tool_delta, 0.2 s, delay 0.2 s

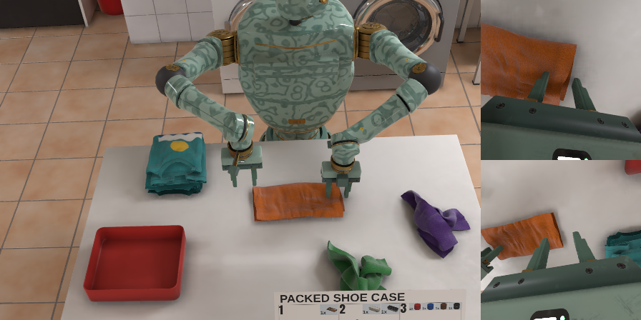R -87 1300 1215, 1 100 0, -100 1 0, 45. L 188 1431 1268, -7 100 1, 100 7 1, 45. Base. Camera 1455, -5 71 71, 100 8 0

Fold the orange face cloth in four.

R500500500 L500501508 B500500500
